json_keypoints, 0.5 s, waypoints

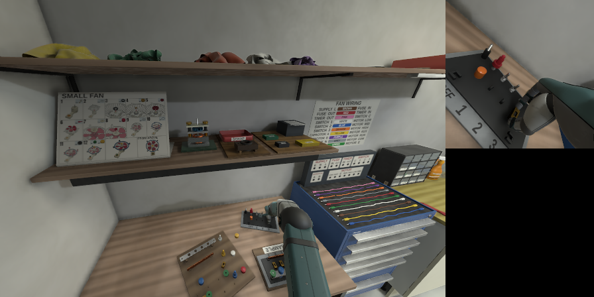R 765 -170 35, -1 -9 -100, 99 -13 0, 12, tips 15 27 124, 15 65 126, 6 45 63. Base. Camera 33 169 872, 92 -4 -39, -4 -100 0
{"arm": {"points": [766.2, -160.0, 154.1, 748.8, -168.3, 34.5, 780.9, -172.7, 34.6], "thumb": [15.2, 27.5, 124.2], "index": [14.9, 64.9, 125.6], "middle": [6.3, 44.7, 62.8]}, "base": [0.0, 0.0, 0.000]}

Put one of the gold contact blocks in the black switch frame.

{"arm": {"points": [765.9, -159.8, 154.0, 745.8, -167.7, 34.4, 783.5, -172.9, 34.5], "thumb": [15.2, 24.0, 124.2], "index": [15.0, 70.0, 125.4], "middle": [6.3, 43.7, 66.8]}, "base": [0.2, 0.0, 0.000]}
